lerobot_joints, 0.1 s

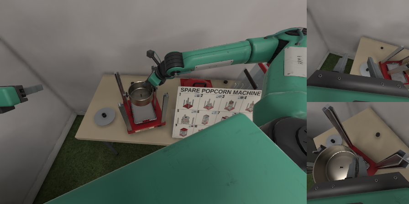R joints 93 60 -105 127 -119 44 38, 548 -175 223, 47 42 -77, 65 -76 -2, 5. L joints 93 73 -87 137 -128 56 57, 550 245 369, 77 -28 -57, -34 -94 0, 54. Torso joints 636. Base. Head -24 54. Camera 121 -29 677, 54 -24 -81, -41 -91 0
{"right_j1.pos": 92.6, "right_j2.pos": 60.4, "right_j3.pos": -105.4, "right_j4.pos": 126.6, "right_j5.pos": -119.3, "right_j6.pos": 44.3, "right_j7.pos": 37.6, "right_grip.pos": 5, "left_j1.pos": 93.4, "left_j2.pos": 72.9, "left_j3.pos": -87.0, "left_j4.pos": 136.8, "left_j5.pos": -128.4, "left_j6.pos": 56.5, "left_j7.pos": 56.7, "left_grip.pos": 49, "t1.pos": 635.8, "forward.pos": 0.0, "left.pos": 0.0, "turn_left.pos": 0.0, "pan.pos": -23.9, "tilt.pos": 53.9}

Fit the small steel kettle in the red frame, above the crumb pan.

{"right_j1.pos": 92.5, "right_j2.pos": 60.3, "right_j3.pos": -105.4, "right_j4.pos": 126.6, "right_j5.pos": -119.6, "right_j6.pos": 44.4, "right_j7.pos": 37.9, "right_grip.pos": 19, "left_j1.pos": 93.4, "left_j2.pos": 72.9, "left_j3.pos": -87.0, "left_j4.pos": 136.8, "left_j5.pos": -128.4, "left_j6.pos": 56.5, "left_j7.pos": 56.6, "left_grip.pos": 49, "t1.pos": 635.8, "forward.pos": 0.1, "left.pos": 0.0, "turn_left.pos": 0.0, "pan.pos": -23.9, "tilt.pos": 53.9}
